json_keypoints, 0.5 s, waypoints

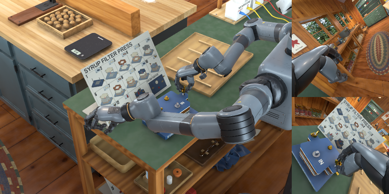R 483 17 140, 1 1 -100, 98 18 1, 11, tips 17 33 123, 25 61 125, 6 59 124, -13 38 59. L 544 506 267, 37 24 -90, -78 -45 -44, 46, tips 17 -15 124, 26 -78 125, 6 -78 125, -13 -40 67. Base. Camera -220 1238 1294, 46 -61 -65, -81 -58 -3
{"right": {"points": [481.1, 16.1, 260.4, 467.5, 14.2, 140.2, 497.5, 19.7, 140.6], "thumb": [17.2, 33.1, 122.9], "index": [24.8, 61.2, 125.1], "middle": [5.6, 59.2, 123.9], "ring": [-13.1, 37.9, 59.3]}, "left": {"points": [499.5, 477.4, 374.3, 517.7, 491.5, 252.0, 569.4, 521.4, 281.1], "thumb": [16.8, -15.1, 123.9], "index": [26.4, -77.9, 124.5], "middle": [5.6, -78.1, 124.6], "ring": [-13.1, -40.0, 66.7]}, "base": [0.0, 0.0, 0.000]}

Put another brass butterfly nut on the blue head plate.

{"right": {"points": [480.2, 17.2, 256.6, 472.8, 15.8, 136.4, 492.5, 19.4, 136.8], "thumb": [18.6, 41.8, 120.4], "index": [24.8, 55.5, 123.5], "middle": [5.6, 55.9, 122.7], "ring": [-13.2, 38.4, 59.2]}, "left": {"points": [499.0, 477.8, 374.2, 517.2, 491.9, 251.9, 568.9, 521.8, 281.0], "index": [26.0, -77.7, 124.5], "middle": [5.6, -78.1, 125.1], "ring": [-13.3, -40.4, 66.3]}, "base": [0.1, 0.0, 0.000]}
